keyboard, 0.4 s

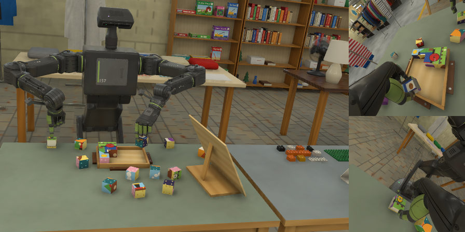R -479 673 1556, 0 100 0, -24 0 97, 34, tips 15 13 125, 15 81 126, 7 43 74, -10 40 66, -21 39 60. L -74 637 1514, -1 100 2, 52 -1 85, 22, tips 15 -20 125, 15 -71 125, 7 -44 68, -10 -41 61, -21 -40 55. Base. Camera 742, 4 33 94, 99 -11 0

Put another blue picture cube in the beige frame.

L> a65 f2 s43 q27 x15
